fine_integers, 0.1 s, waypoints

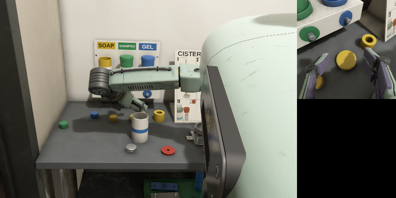R 754 386 69, 69 -31 -65, -41 -91 0, 74. Camera -146 216 518, 90 11 -41, 14 -99 4
75384,38612,6944,26478,-5667,12126,7373

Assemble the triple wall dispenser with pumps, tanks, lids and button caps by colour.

75857,38412,5842,26596,-5527,12098,7372
